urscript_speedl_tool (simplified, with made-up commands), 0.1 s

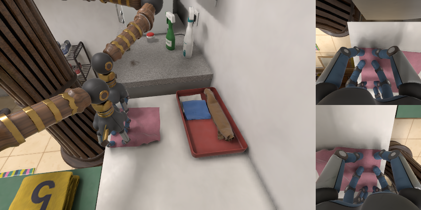R -209 580 344, 0 100 1, -77 0 64, 51, tips 0 -35 179, 35 0 179, 0 35 179, -35 0 179. L -233 580 504, 0 100 0, 64 1 77, 36, tips 0 28 178, 28 -1 179, 0 -28 179, -28 0 179. Base. Camera 1419, -4 74 68, 100 5 0

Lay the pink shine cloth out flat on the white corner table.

right: speedl(in_tool([0.000, 0.000, 0.000, 0.00, 0.00, 0.00]), a=5)
right: rq_move(186)
right: set_thumb([0.000, 0.000, 0.000])
right: set_index([0.000, 0.000, 0.000])
right: set_middle([0.000, 0.000, 0.000])
right: set_ring([0.008, -0.001, -0.009])
left: speedl(in_tool([0.008, 0.008, 0.001, 0.00, 0.00, 0.00]), a=5)
left: rq_move(207)
left: set_thumb([0.000, 0.000, 0.000])
left: set_index([0.000, 0.000, 0.000])
left: set_middle([0.000, 0.000, 0.000])
left: set_ring([0.004, 0.000, -0.012])
set_base([0.000, 0.000, 0.00])
